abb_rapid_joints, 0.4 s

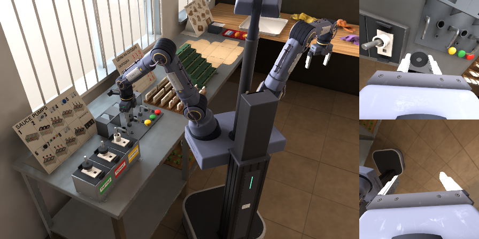R joints 42 -6 -20 87 -11 80 -62, 182 -567 377, 0 0 -100, 0 -100 0, 110. L joints 62 6 9 111 -17 47 14, 248 503 201, 1 0 -100, 85 -53 1, 45. Torso joints 579. Base. Camera -1102 655 1232, 75 -24 -62, -30 -95 0
T_ROB_R: MoveAbsJ [41.8,-5.5,-19.9,87.4,-11.4,80.2,-61.7], vmax, fine, tool0;
T_ROB_R: g_MoveTo 110.0;
T_ROB_L: MoveAbsJ [61.6,6.3,8.6,111.2,-16.8,47.4,14.3], vmax, fine, tool0;
T_ROB_L: g_MoveTo 45.0;
Set_torso [579.4];
Set_base [0.0,0.0,0.0];

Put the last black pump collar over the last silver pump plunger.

T_ROB_L: MoveAbsJ [65.7,4.0,3.8,105.8,-11.6,53.1,19.6], vmax, fine, tool0;
T_ROB_L: g_MoveTo 31.8;
